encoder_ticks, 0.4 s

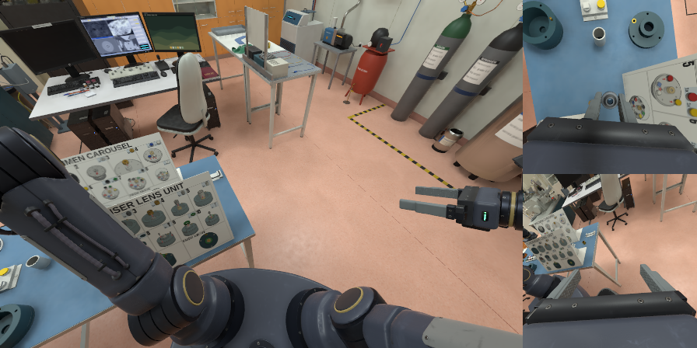R joints 46 -14 -4 109 39 87 92, 313 -326 364, 49 66 -58, 60 -73 -32, 110. L joints 29 22 -41 91 -12 41 -126, 230 676 150, -12 32 -94, 94 35 0, 29. Torso joints 567. Base. Camera 48 9 726, 63 7 -77, 11 -99 0
2567,1887,1998,3282,2492,3037,3090,110,2383,2293,1578,3079,1908,2513,619,29,567,0,0,2048

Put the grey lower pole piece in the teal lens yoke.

2567,1887,1999,3283,2492,3037,3090,110,2571,2292,1618,3075,1990,2467,483,0,567,0,0,2048
